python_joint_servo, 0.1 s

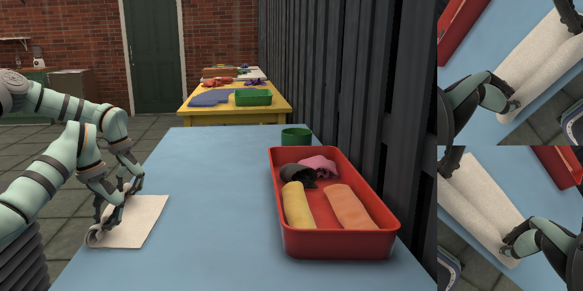R joints 56 30 -40 110 100 -143 120, 456 -78 38, -39 0 -92, 92 -1 -39, 6, tips 13 28 105, 18 45 106, 3 47 105. L joints 64 41 -51 112 98 -124 114, 456 91 38, -39 1 -92, -92 0 39, 6, tips 13 -29 105, 18 -47 106, 4 -48 105. Torso joints 190. Base. Camera 764 -780 425, -5 96 -29, 100 4 -4
right.servo_j([0.979, 0.524, -0.696, 1.925, 1.743, -2.497, 2.101])
right.gripper.move(0.006)
right.move_thumb(0.013, 0.028, 0.105)
right.move_index(0.018, 0.045, 0.106)
right.move_middle(0.003, 0.047, 0.105)
left.servo_j([1.114, 0.713, -0.891, 1.952, 1.713, -2.169, 1.997])
left.gripper.move(0.006)
left.move_thumb(0.013, -0.029, 0.105)
left.move_index(0.018, -0.047, 0.106)
left.move_middle(0.004, -0.048, 0.105)
torso.move(0.190)
base.move(0.000, 0.000, 0.000)

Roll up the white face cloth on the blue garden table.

right.servo_j([1.058, 0.536, -0.717, 1.770, 1.886, -2.453, 2.047])
right.gripper.move(0.000)
right.move_thumb(0.012, 0.032, 0.104)
right.move_index(0.017, 0.042, 0.104)
right.move_middle(0.003, 0.046, 0.105)
left.servo_j([1.164, 0.688, -0.892, 1.798, 1.862, -2.178, 1.928])
left.gripper.move(0.000)
left.move_thumb(0.014, -0.040, 0.101)
left.move_index(0.017, -0.040, 0.103)
left.move_middle(0.004, -0.045, 0.104)
